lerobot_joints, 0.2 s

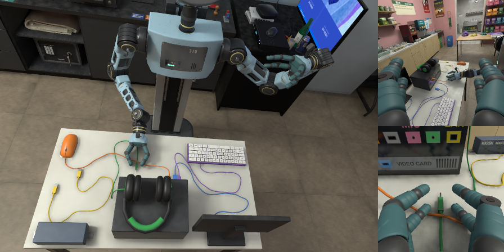R joints -19 18 -23 117 -44 -35 146, 486 -167 28, 95 0 -32, 0 -100 0, 34, tips 19 -25 131, 19 25 131, -19 25 131, -19 -25 131. L joints 6 52 62 115 -41 95 -120, 294 344 483, 40 -91 -7, -91 -39 -14, 112, tips 19 66 131, 19 -66 131, -19 -66 131, -19 66 131. Torso joints 685. Base. Camera 982 -114 1084, -56 15 -82, 2 99 17
{"right_j1.pos": -19.5, "right_j2.pos": 17.6, "right_j3.pos": -23.2, "right_j4.pos": 117.2, "right_j5.pos": -44.5, "right_j6.pos": -34.8, "right_j7.pos": 146.4, "right_grip.pos": 30, "right_thumb_x.pos": 18.6, "right_thumb_y.pos": -24.9, "right_thumb_z.pos": 131.2, "right_index_x.pos": 18.6, "right_index_y.pos": 25.0, "right_index_z.pos": 131.1, "right_middle_x.pos": -18.6, "right_middle_y.pos": 24.9, "right_middle_z.pos": 131.1, "right_ring_x.pos": -18.6, "right_ring_y.pos": -25.2, "right_ring_z.pos": 131.0, "left_j1.pos": 5.5, "left_j2.pos": 51.6, "left_j3.pos": 62.2, "left_j4.pos": 114.9, "left_j5.pos": -40.6, "left_j6.pos": 94.8, "left_j7.pos": -120.4, "left_grip.pos": 100, "left_thumb_x.pos": 18.6, "left_thumb_y.pos": 66.1, "left_thumb_z.pos": 131.0, "left_index_x.pos": 18.6, "left_index_y.pos": -66.2, "left_index_z.pos": 131.0, "left_middle_x.pos": -18.6, "left_middle_y.pos": -66.2, "left_middle_z.pos": 131.0, "left_ring_x.pos": -18.6, "left_ring_y.pos": 66.1, "left_ring_z.pos": 131.0, "t1.pos": 684.6, "forward.pos": 0.0, "left.pos": 0.0, "turn_left.pos": 0.0}

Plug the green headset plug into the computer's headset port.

{"right_j1.pos": -15.3, "right_j2.pos": 21.2, "right_j3.pos": -24.9, "right_j4.pos": 120.2, "right_j5.pos": -30.4, "right_j6.pos": -44.4, "right_j7.pos": 138.8, "right_grip.pos": 30, "right_thumb_x.pos": 18.6, "right_thumb_y.pos": -24.7, "right_thumb_z.pos": 131.2, "right_index_x.pos": 18.6, "right_index_y.pos": 24.8, "right_index_z.pos": 131.1, "right_middle_x.pos": -18.6, "right_middle_y.pos": 25.2, "right_middle_z.pos": 131.1, "right_ring_x.pos": -18.6, "right_ring_y.pos": -24.9, "right_ring_z.pos": 131.0, "left_j1.pos": 5.5, "left_j2.pos": 51.6, "left_j3.pos": 62.2, "left_j4.pos": 114.9, "left_j5.pos": -40.6, "left_j6.pos": 94.8, "left_j7.pos": -120.4, "left_grip.pos": 100, "left_thumb_x.pos": 18.6, "left_thumb_y.pos": 66.1, "left_thumb_z.pos": 131.0, "left_index_x.pos": 18.6, "left_index_y.pos": -66.2, "left_index_z.pos": 131.0, "left_middle_x.pos": -18.6, "left_middle_y.pos": -66.2, "left_middle_z.pos": 131.0, "left_ring_x.pos": -18.6, "left_ring_y.pos": 66.2, "left_ring_z.pos": 131.0, "t1.pos": 684.5, "forward.pos": 0.0, "left.pos": 0.0, "turn_left.pos": 0.0}
